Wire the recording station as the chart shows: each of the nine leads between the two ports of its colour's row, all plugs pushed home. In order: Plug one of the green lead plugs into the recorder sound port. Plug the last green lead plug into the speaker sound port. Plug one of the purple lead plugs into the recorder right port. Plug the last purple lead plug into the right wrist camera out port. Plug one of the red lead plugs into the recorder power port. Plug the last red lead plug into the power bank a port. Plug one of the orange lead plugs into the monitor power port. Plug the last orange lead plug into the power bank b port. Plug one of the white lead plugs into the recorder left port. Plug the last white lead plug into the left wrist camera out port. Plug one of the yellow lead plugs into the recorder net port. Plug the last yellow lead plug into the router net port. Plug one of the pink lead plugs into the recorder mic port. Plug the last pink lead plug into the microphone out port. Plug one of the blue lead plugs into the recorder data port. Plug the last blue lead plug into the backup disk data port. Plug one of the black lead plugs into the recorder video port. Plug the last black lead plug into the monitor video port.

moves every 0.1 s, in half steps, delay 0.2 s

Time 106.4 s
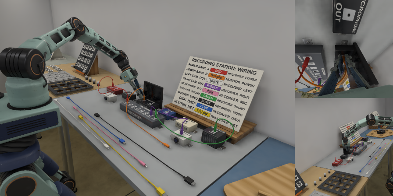C522 R496621557551582476547497588010e411521515

hold
R500500500
hold
hold
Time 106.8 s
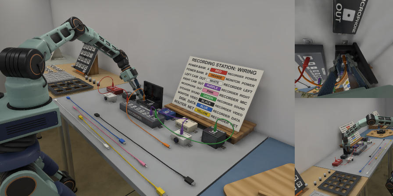C522 R495621557551582476547496588019e411521514

R491482504
R480462509
R472440513503490503500
R473426515504480509500
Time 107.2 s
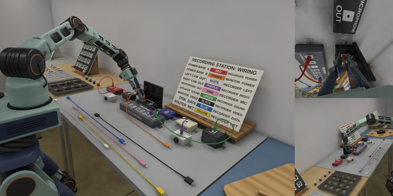C522 R493617558551582476547496588019e410518514

R480414509506470517500
R488412501506460523540
R501426471505454528500
R513452443503452528500
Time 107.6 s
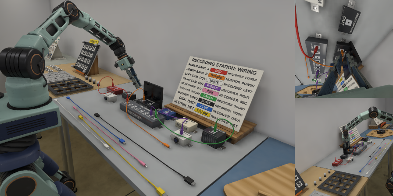C522 R488599560546589491526497596022e409497504

R519472427501452529500
R520486423500452531500
R518494425497452530500
R518498423493450531500
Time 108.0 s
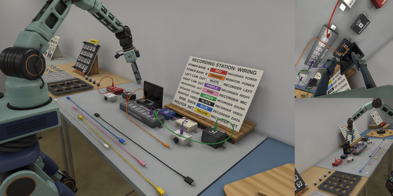C522 R491591546527596505490497599060e423480485

R516502426491450529500
R519504427488450528500
R517506430486450526500
R517506430484450525500
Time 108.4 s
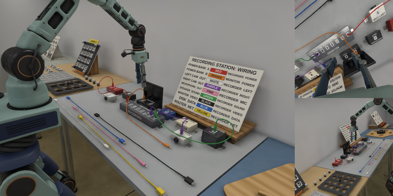C522 R496591529504600504453498588060e438479473

R517508428481450523500
R517508430478452520500
R518508432478452518500
R517508430475450517500
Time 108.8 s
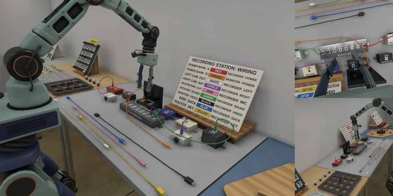C522 R500593514488599489424498565060e448485470

R517508428474450513500
R517510430472450511500
R518510432471452507500
R520512431472452505500
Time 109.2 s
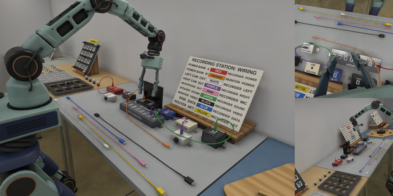C522 R504594498487593465405498531060e453491472

R519512427472450503500
R520516425471450499500
R523518426470452495500
R522520424471452493500
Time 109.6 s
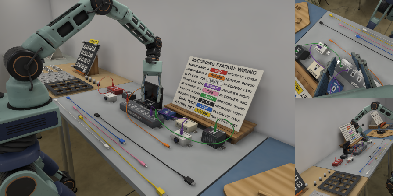C522 R508598482502583444400499494060e451491474

R522524424473452492500
R524530422475452490500
R526538423476454485500
R524544424478458485500
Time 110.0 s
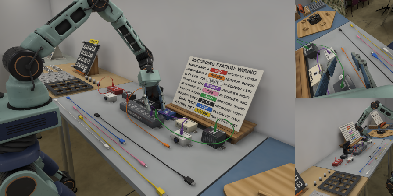C522 R514603465530569434409499459060e446489477

R517548436485466489500
R511546452492478494500
R508540465497490497500
R504530476
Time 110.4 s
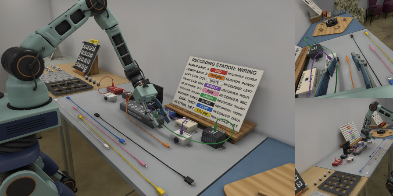C522 R518613451551558436422499437060e445494484

R502518485
R500512494
R500506498
hold
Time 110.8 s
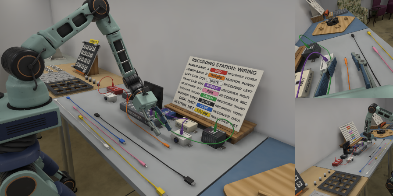C522 R519618447552557437423500436060e447498485

hold
hold
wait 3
R503510497500500498460
R508522492500500498460
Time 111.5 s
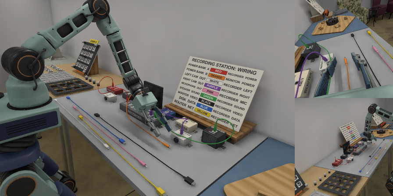C522 R519618447552558437423500437060e447498485

R510530489500498500461
R510534489
R508536490
R508534492
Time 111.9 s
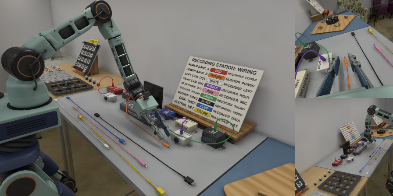C522 R521624445552557437423500436020e450504487

R505526495
R501518498
R502512500
hold
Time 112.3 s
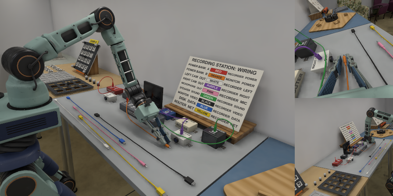C522 R522630444552557437423500436018e452509488

R500502500
R498502500500498500482
hold
R500500500
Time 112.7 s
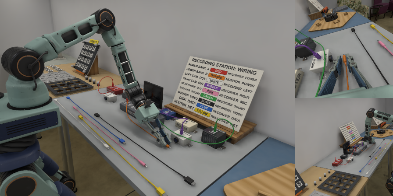C522 R522631444553557437423500436017e452510489

hold
hold
hold
hold
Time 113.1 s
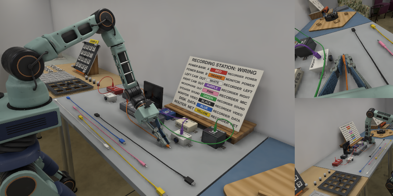C522 R522631443553557437424500436011e452510489

hold
R499480502
R496456507
R489436521505502503500
R483424537510502508500
R474420560514502513500
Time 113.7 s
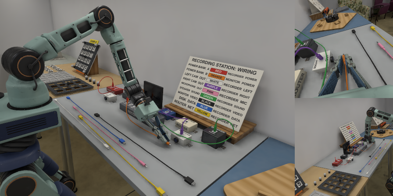C522 R521625445553558438424500435011e449502486

R466426577516502515500
R461436590516502516500
R458446597518502516500
R457456601521502517500
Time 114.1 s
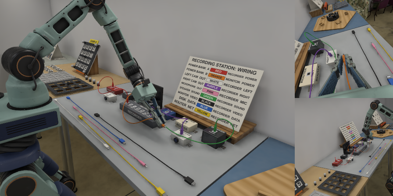C522 R515608459547569445423501436011e441483476

R454462606521500519500
R453468609524500521500
R453472609526500520500
R453474609526500520500
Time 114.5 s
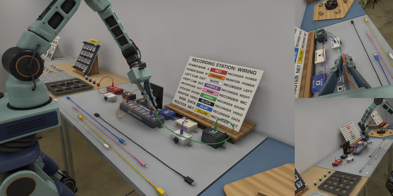C522 R505598482537582456423501436011e436476470

R453478609524500523500
R454480613526500522500
R454482613526502522500
R453484611526502522500
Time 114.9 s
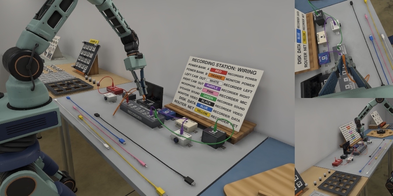C522 R494592505524593472423500436011e436475468

R454486613528500522500
R453488611528500522500
R453488611528500522500
R454488613528500522500
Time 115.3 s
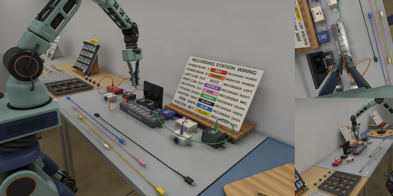C522 R484588530508599491423500436011e439478470

R452488613528500520500
R452490611526500520500
R450492614526500520500
R454494613526500520500
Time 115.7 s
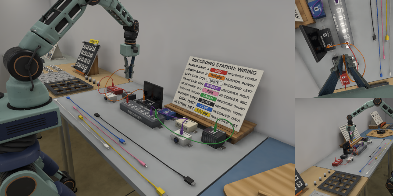C522 R473585554492599510423500436011e444485475

R454496613525502518500
R454502613525502516500
R453508615523500517500
R455522608520500516500
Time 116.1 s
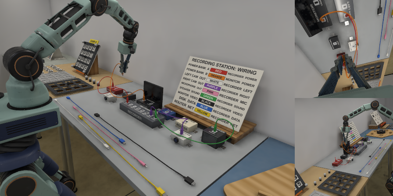C522 R462584578478594527423500437011e447495483

R459542599520502516500
R474576562520502514500
R492606525517502510500
R501602504
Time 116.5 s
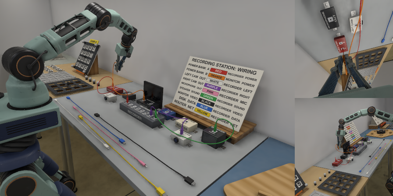C522 R452590600467586539423499436011e449511492

R501582498
R500560498502500500500
R502540500
R501524498
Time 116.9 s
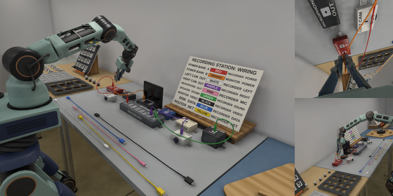C522 R451610602464582544423500437011e453521493

R501514498
R502506500
hold
hold
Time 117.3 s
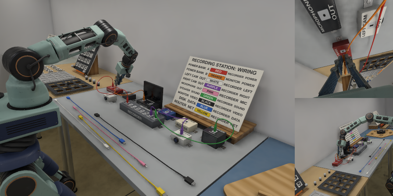C522 R452615602464582545423501437011e454523493

hold
R500500500
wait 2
R498506500
R498512499
R498514500
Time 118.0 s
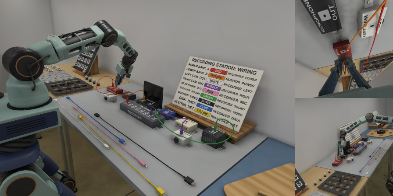C522 R452615602464582545423500437011e454523493

R500510500
R500510500
R500510500
R500512500
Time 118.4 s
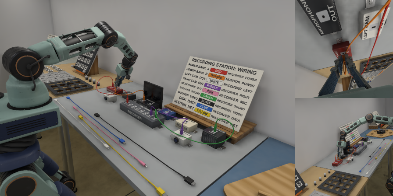C522 R452618602464582545423500437011e454525493

R500514498500500498500
hold
hold
R500514498
